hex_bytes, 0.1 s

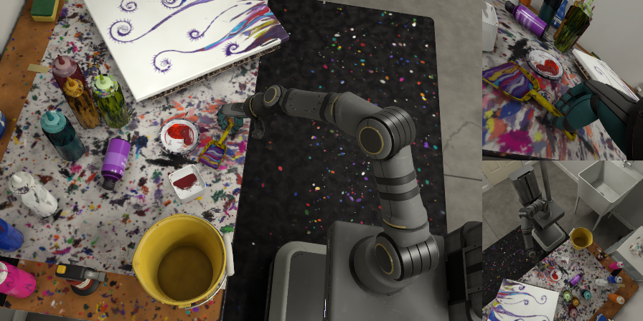R 34 1101 600, -11 99 -10, -89 -5 46, 18, tips 12 22 105, 18 52 105, 3 53 105. Camera 1116, 6 91 41, 100 -6 0

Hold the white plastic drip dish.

800800800800800800B94800800800800800800800800800
